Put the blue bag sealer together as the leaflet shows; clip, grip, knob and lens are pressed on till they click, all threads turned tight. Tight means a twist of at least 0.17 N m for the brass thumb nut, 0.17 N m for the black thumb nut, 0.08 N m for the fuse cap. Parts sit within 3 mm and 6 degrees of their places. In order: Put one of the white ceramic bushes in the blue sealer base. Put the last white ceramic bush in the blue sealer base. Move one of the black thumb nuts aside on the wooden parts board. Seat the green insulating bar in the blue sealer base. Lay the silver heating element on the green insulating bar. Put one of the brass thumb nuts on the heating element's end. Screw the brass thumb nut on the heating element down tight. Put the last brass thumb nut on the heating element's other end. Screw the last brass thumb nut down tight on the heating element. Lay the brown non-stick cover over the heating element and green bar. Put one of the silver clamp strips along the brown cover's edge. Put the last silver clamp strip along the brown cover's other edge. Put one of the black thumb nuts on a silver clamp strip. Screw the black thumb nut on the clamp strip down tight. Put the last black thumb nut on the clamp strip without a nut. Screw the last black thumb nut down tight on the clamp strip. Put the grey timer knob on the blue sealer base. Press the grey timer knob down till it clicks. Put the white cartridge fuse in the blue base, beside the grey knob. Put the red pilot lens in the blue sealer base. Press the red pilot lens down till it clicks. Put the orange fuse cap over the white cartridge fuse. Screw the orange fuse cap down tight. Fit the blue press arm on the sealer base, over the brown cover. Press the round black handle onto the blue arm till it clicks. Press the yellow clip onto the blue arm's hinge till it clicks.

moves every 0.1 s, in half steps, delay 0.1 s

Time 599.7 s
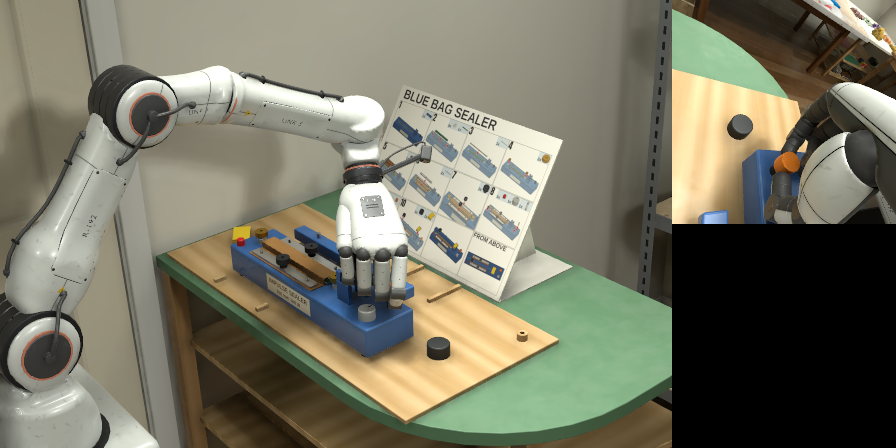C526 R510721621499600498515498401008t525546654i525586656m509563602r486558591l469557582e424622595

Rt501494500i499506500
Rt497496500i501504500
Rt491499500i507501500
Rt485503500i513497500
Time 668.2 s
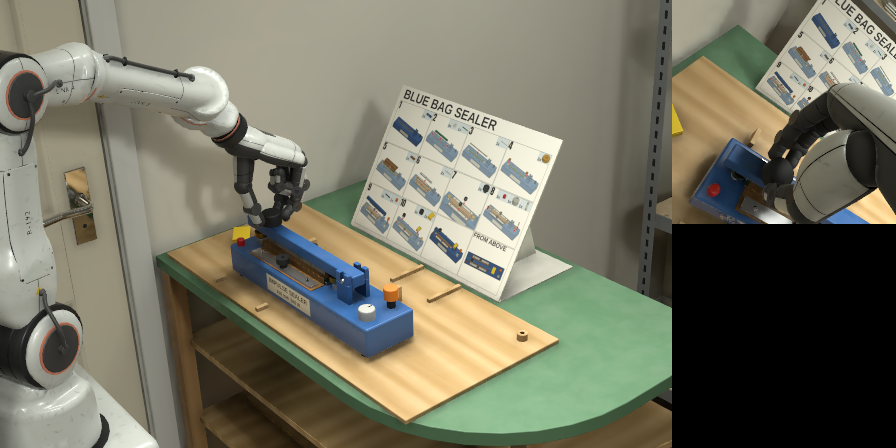C526 R460706678500600500579500562027t520539677i534587677m509588677r486561580l469560573e387606570

R500512497
R500516497
R500520497
R500524497
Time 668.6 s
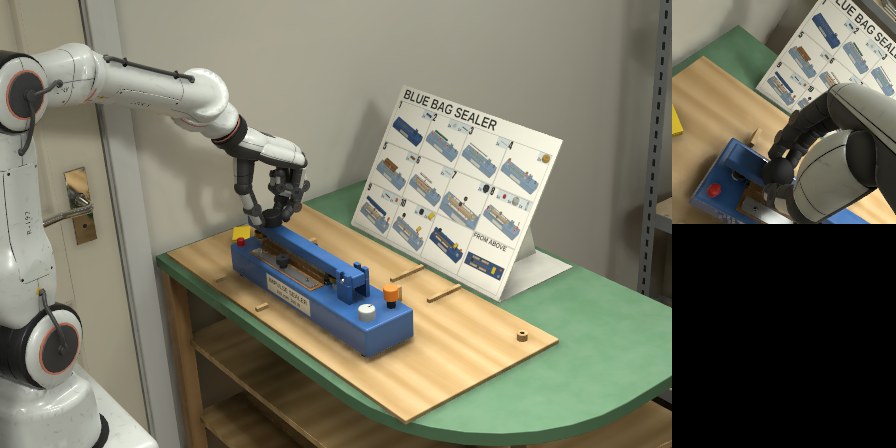C526 R460706679500600501579499562027t520539677i534587677m509588677r486561580l469560573e388606571

R502528496t506546482m499479491r499501499
R502530496
R502530496
R499528496
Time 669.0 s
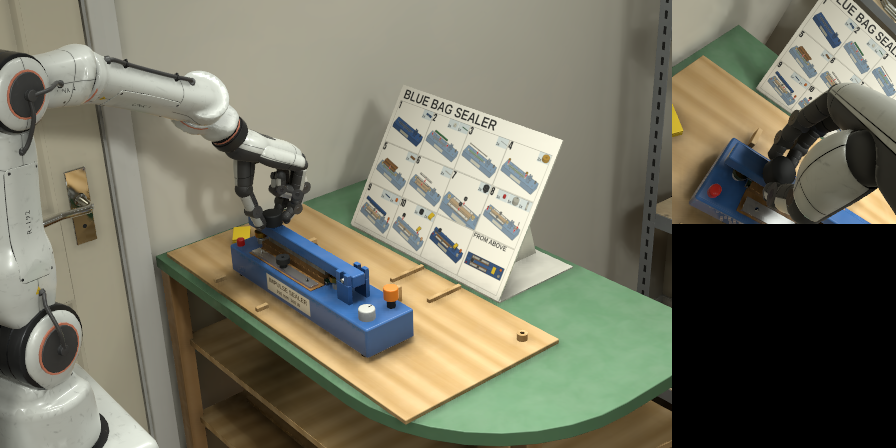C526 R460707679501600501578499562026t521540676i535586677m509588676r485561579l469560573e388606571

hold
hold
R500516494
R500506494
R499500496
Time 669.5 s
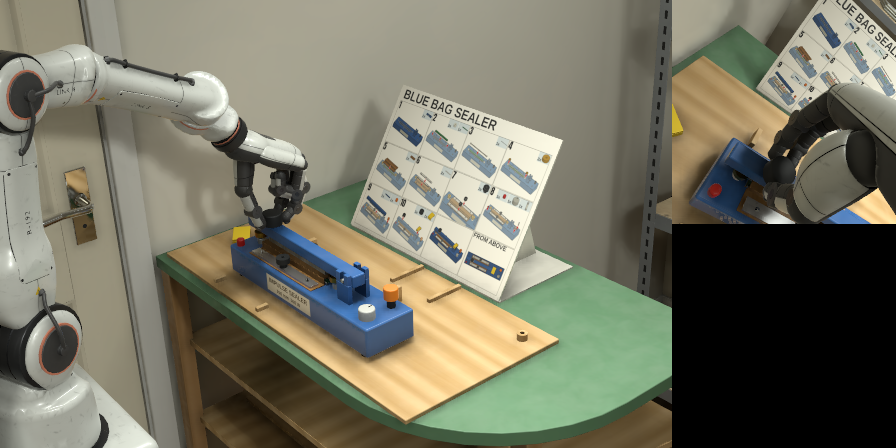C526 R460707679501600501578499562026t521540676i535587677m509588677r485561579l469560573e388606571

R499492496
hold
hold
hold
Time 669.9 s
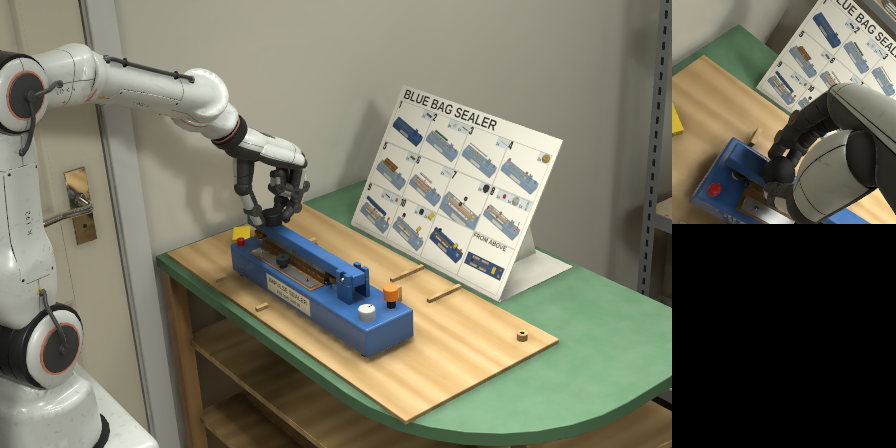C526 R460706678500600500578500562026t521540676i535587678m509589677r485561579l469560573e387606570

hold
R499498496
R497498494
R497498494
R499498496500500500500
hold
